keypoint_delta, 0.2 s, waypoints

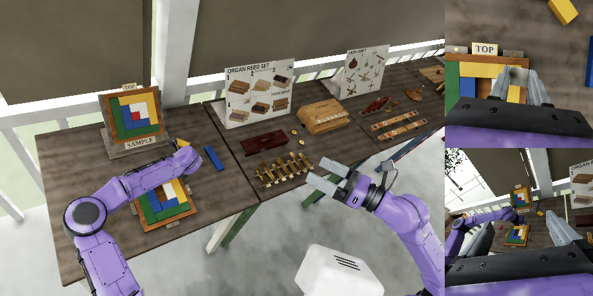R 382 534 376, -75 26 61, 67 24 71, 94. L 21 920 561, -13 92 36, 93 -1 36, 32. Base. Camera 1003, 18 78 60, 98 -22 0

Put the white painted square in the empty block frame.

R500500500501500500501500500 L460513449461501484522500504 B500500500
